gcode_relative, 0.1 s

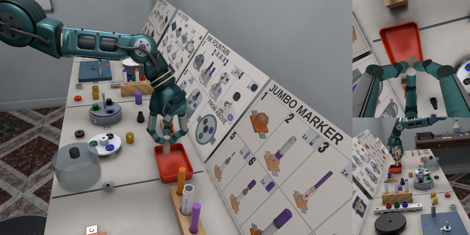R 624 -195 936, 0 0 -100, -67 75 0, 13, tips 0 -15 151, 13 7 152, -13 8 152. Camera 447 -706 1361, 31 78 -55, 94 -34 4

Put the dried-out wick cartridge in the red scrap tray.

G91 G1 X0.5 Y0.4 Z-10.8 A0.0 B0.0 C0.0 S0.0
